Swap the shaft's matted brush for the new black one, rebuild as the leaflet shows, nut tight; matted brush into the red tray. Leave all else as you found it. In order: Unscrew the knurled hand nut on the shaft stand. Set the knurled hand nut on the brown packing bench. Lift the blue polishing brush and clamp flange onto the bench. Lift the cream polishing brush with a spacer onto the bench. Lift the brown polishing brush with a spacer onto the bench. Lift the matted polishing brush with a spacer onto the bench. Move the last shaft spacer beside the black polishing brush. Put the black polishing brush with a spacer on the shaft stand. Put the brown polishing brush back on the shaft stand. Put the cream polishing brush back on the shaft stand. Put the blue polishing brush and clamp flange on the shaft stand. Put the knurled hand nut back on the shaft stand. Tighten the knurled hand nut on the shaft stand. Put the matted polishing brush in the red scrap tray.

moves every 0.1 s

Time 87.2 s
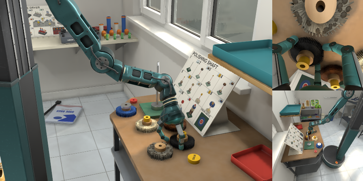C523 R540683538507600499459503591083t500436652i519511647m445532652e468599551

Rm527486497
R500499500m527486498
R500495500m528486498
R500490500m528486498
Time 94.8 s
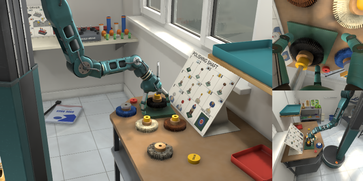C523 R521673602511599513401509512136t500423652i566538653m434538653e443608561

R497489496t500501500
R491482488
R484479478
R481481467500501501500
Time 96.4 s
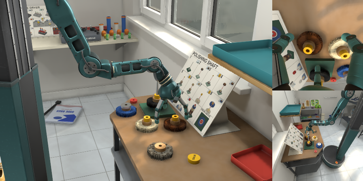C523 R538668566505600505405503532135t500425653i566538652m434538653e454606555

hold
R499505499
R499511499
R499519499
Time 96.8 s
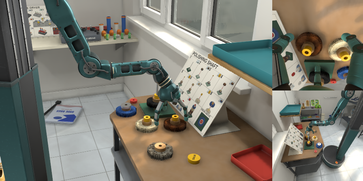C523 R538671566505600505405503532135t500425653i566538652m434538653e454606555

R499524499
R500525499
R502521501
R502515502
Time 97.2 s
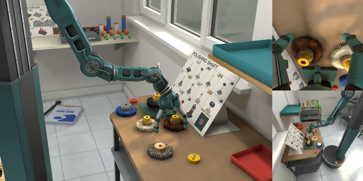C523 R538680566505600505405503532135t500425653i566538652m434538653e456605555

R501511501
hold
R500501500
hold
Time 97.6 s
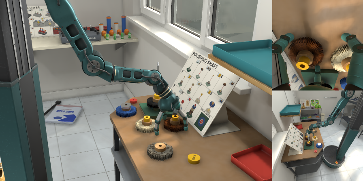C523 R538683566505600505405503532135t500425653i566538652m434538653e457604555

Rt500505500i495497500m504497500
Rt500511500i490494500m509495500
Rt500511500i490494500m510494500
Rt500508500i490494500m510494500
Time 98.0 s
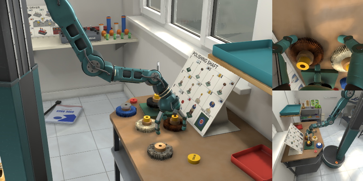C523 R538682566505600505405503532115t500434652i556533652m442533653e457604555

Rt500493500i490494500m510494500
Ri490494500m499501500
Ri490494500
Rt500505500i498499500m503498500
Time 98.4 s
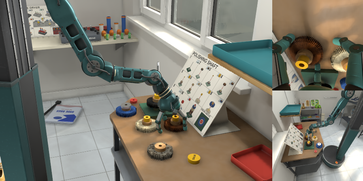C523 R538682566505600505405503532111t500427653i545526652m443533653e457604555

Rt500514501i491495500m515491500
Rt500521500i484491497m525486498
Rt500521500i481489496m525486497
Rt500523499i484491496m527485496
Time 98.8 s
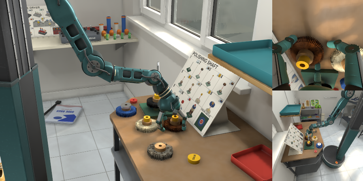C523 R538683566505600505405503532094t500433652i532519650m447531652e457604555

hold
Ri497498500
Rm527485497
hold
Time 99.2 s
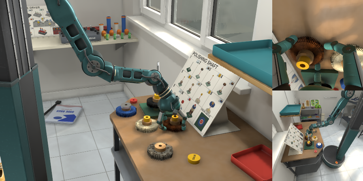C523 R538683566505600505405503532087t500434652i524514649m447531652e457604555

hold
R500495500
R500488500
R500478500
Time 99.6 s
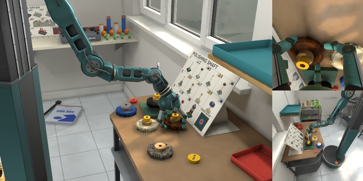C523 R538680566505600505405503532088t500434652i525514649m447531652e457605555

R499468501
R498457504500499500500
R498449507500498500500
R497445510500497500500
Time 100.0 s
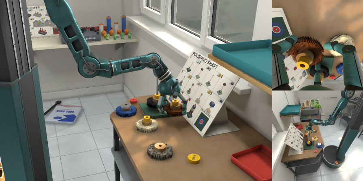C523 R538661568506600505405504531088t500434652i525514649m447531652e453606555

R496444512500497501500
R495444514500497501500
R495445515500497501500m528486497
R495446516500496500500m528486497
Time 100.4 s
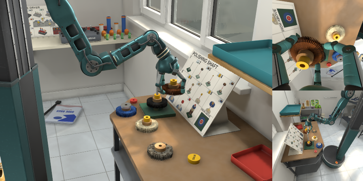C523 R535638573505600505404504526088t500434652i525514649m447531652e455605557

R494446519500496500500m528486497
R490450524500496501500m528486497
R486456531500495501500m528486497
R482466538500494501500m528486497
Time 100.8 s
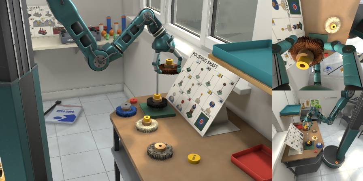C523 R531619584505600505402504520088t500434652i525514649m447531652e461602563

R479475543500494501500m528486497
R479486541500495501500m528486497
R482494534500496500500m528486497
R487499523500497500500m528486497
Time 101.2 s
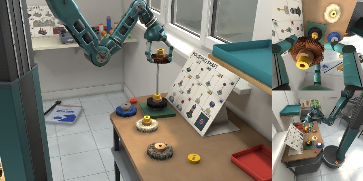C523 R522614600505600505401504513088t500434652i525514649m447531652e461600571

R492500514m528487497
R497500507m528487497
Rm528487497
R500499500m528487497
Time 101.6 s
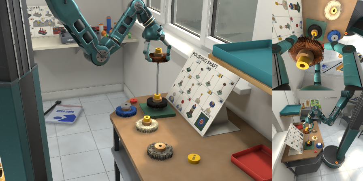C523 R521614603504600505401504512088t500434652i525514649m447531652e460600573

Rm528487497
R500500500501500500500m528487497
R500502501m528487497
R500505501m528487497
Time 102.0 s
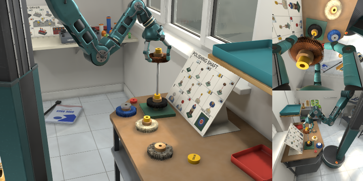C523 R521614603504600506401504512088t500434652i525514649m447531652e460600573

R500507501m528487497
R500509501m528487497
R499511500m529487497
R499513500m529488497
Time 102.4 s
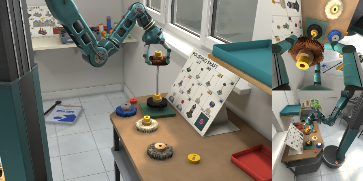C523 R521618603504600506401503512088t500434652i525514649m447531652e458601572

R500514500m529488497
R500516500m529488497
R500518499m529488497
R500519500501500499500m529488497
